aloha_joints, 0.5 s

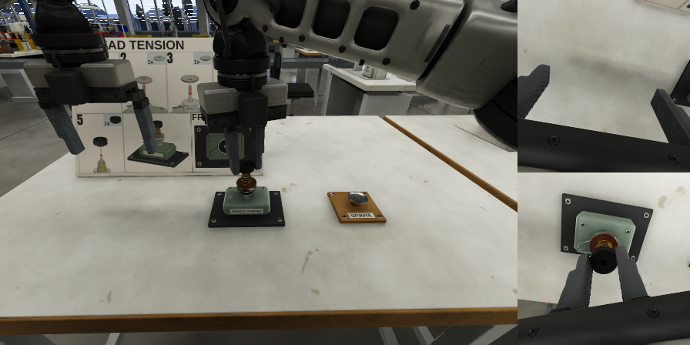R joints 110 -5 -83 67 -73 102 -139, 414 93 101, 0 0 -100, 57 -82 0, 26. L joints 146 58 -124 102 119 -99 50, 391 305 124, 0 0 -100, 21 -98 0, 110. Torso joints 236. Base. Head 11 33. Camera 127 17 278, 82 16 -55, 19 -98 0
[2.541, 1.007, -2.166, 1.779, 2.081, -1.735, 0.871, 1.00, 1.927, -0.094, -1.455, 1.171, -1.270, 1.775, -2.426, 0.24, 0.236, 0.000, 0.000, 0.000, 0.189, 0.584]

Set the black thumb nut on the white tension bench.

[2.541, 1.007, -2.166, 1.779, 2.081, -1.735, 0.871, 1.00, 1.959, -0.092, -1.502, 1.170, -1.225, 1.745, -1.766, 0.50, 0.236, 0.000, 0.000, 0.000, 0.189, 0.584]
